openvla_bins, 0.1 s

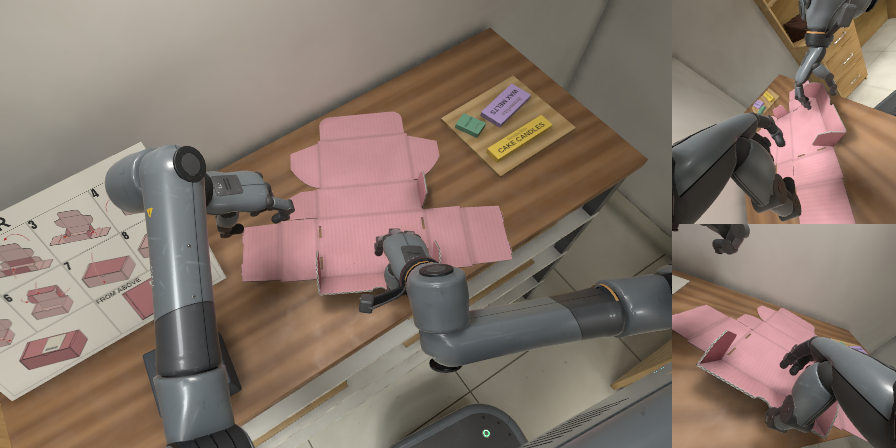R 90 85 842, -10 45 89, -6 -89 44, 63, tips 17 11 123, 28 90 125, 6 91 124, -17 92 121. L -127 -1 794, 7 41 91, -91 39 -10, 28, tips 17 -16 108, 27 -77 108, 6 -44 75, -13 -41 67. Base. Camera 858, -7 -47 -88

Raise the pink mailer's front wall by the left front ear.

128 130 131 128 128 128 149 128 129 128 128 127 128 128 127 128 128 126 128 128 128 128 128 128 128 74 128 128 128 128 128 128 128 128 128 128 128 128 128 128 128
